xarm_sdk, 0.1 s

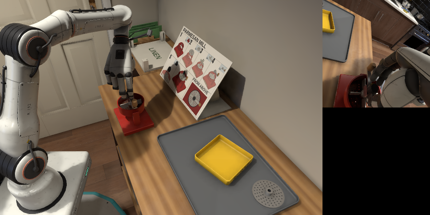R 352 366 169, -1 0 -100, -2 -100 0, 32, tips 21 40 177, 34 93 178, 9 93 178, -14 57 94, -30 55 85. Camera 528 -448 786, -4 75 -66, 100 2 -4
arm.set_servo_cartesian([351.7, 366.0, 169.0, 179.8, 0.3, -1.3])
arm.set_gripper_position(201)
arm.move_thumb(21.2, 39.6, 176.7)
arm.move_index(33.5, 93.2, 178.2)
arm.move_middle(8.7, 93.2, 178.2)
arm.move_ring(-13.9, 57.1, 93.9)
arm.move_little(-30.4, 55.5, 84.8)

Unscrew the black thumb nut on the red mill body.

arm.set_servo_cartesian([351.7, 365.9, 169.0, 179.8, 0.3, -1.3])
arm.set_gripper_position(191)
arm.move_thumb(21.2, 42.5, 176.8)
arm.move_index(33.5, 90.8, 178.2)
arm.move_middle(8.7, 90.8, 178.2)
arm.move_ring(-13.9, 57.2, 94.0)
arm.move_little(-30.0, 54.9, 85.1)
